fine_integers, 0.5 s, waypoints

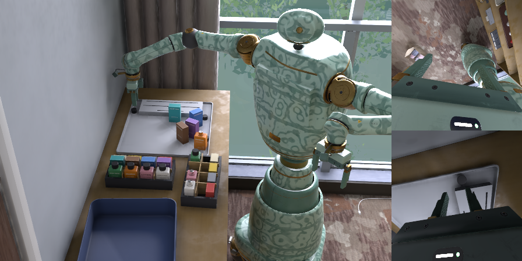R 381 -672 82, -1 1 -100, -68 -73 0, 41. L 284 357 217, 0 0 -100, 0 -100 0, 110. Base. Camera 1517 1092 1352, -53 -62 -57, -76 65 0
38085,-67178,8190,-29168,11492,168,4100,28416,35707,21704,31412,13,-5,11000,0,0,0

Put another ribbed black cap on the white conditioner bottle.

37935,-69318,7861,-29163,11681,111,4100,28411,35733,21693,31416,13,-7,11000,-5,-4,-3
